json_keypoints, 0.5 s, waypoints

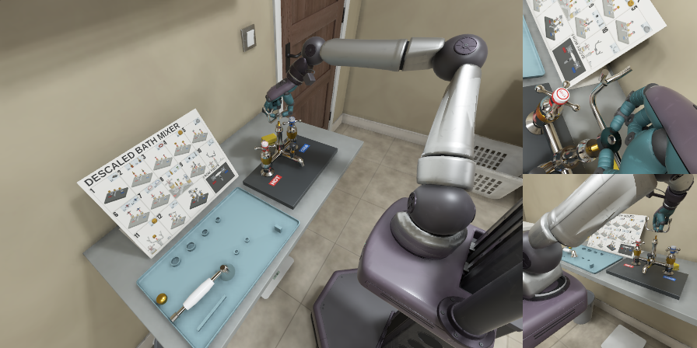R 587 -109 1036, 0 1 -100, 76 65 1, 12, tips 17 28 107, 17 65 108, 6 45 63, -10 42 56, -22 41 51. Base. Camera 121 470 1504, 50 -50 -71, -76 -65 -9
{"arm": {"points": [586.1, -110.1, 1156.4, 574.6, -120.0, 1036.3, 598.9, -98.9, 1036.5], "thumb": [17.3, 27.6, 106.6], "index": [17.4, 64.9, 108.0], "middle": [6.4, 44.7, 62.9], "ring": [-10.4, 42.1, 55.8], "little": [-22.0, 41.4, 50.7]}, "base": [0.0, 0.0, 0.000]}

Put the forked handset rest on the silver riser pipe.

{"arm": {"points": [587.1, -112.1, 1152.2, 580.2, -118.5, 1032.1, 595.4, -105.5, 1032.2], "thumb": [17.2, 32.1, 104.1], "index": [18.6, 57.9, 104.3], "middle": [6.3, 44.7, 62.8], "ring": [-10.6, 42.4, 55.6], "little": [-20.8, 39.6, 52.2]}, "base": [0.1, -0.2, 0.000]}
